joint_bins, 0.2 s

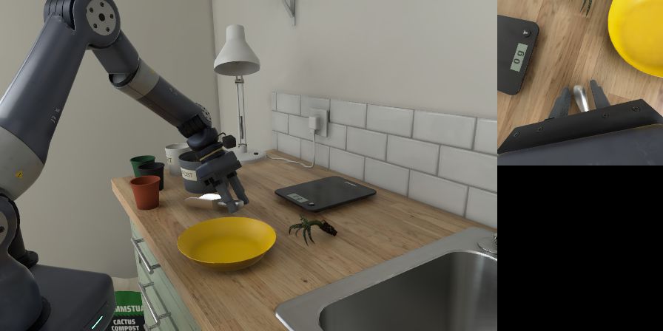R joints -74 47 78 -36 58 107, 306 461 29, 48 -11 -87, -22 -98 -1, 40. Torso joints 525. Camera 588 -352 377, -28 92 -28, 96 28 -5

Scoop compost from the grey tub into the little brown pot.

132 126 127 140 127 116 93 128
